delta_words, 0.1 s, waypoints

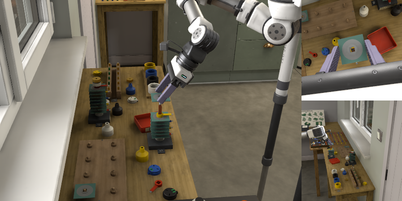R 31 550 1050, -58 81 -4, -7 0 100, 57. Base. Camera 737, 0 48 88, 100 0 0

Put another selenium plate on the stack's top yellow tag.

R near 1 tipaway 0 close 8
